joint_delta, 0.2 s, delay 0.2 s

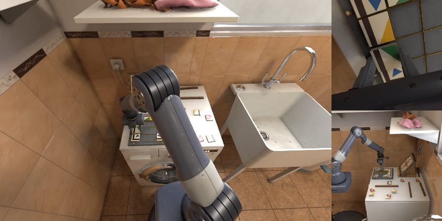R joints -32 50 79 0 51 37, 485 269 38, 0 -1 -100, -7 -100 1, 44. Torso joints 538. Base. Camera 19 146 711, 66 -7 -75, -11 -99 0

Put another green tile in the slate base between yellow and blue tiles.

R501506501503491497510 B500500500
